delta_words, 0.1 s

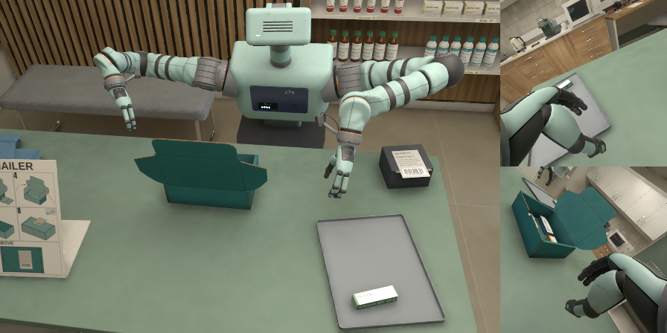R -397 835 1143, 9 97 -24, 35 -25 -90, 35, tips 13 15 104, 18 63 105, 4 63 105. L 174 846 869, -34 94 2, -10 -5 99, 55, tips 13 -6 105, 18 -73 105, 3 -73 105. Base. Camera 967, -3 67 75, 100 4 0

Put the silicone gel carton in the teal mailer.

R left 1 down 1 tipaway 0 open 1t500500500m500501500 L right 21 down 6 near 61 tipnear 1 ccw 2 tipleft 2 open 1t500500500i500500500m500500500 B500500500
